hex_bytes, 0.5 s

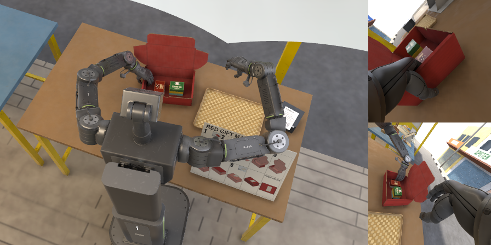R 273 1381 965, -17 97 18, -67 -25 70, 37, tips 12 14 104, 18 64 106, 3 64 105, -11 63 102, -23 66 92. L -142 1708 1102, 0 100 0, -98 0 22, 29, tips 12 -18 104, 17 -60 106, 4 -60 105, -10 -60 102, -23 -62 91. Base. Camera 2533, 4 89 45, 100 -4 0

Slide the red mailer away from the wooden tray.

8047FF7FD8008008008A3800800800800800800800800800800800800800800800800800800800800800CF97FA79F80080186380A80085E80080085F800801858800800800800
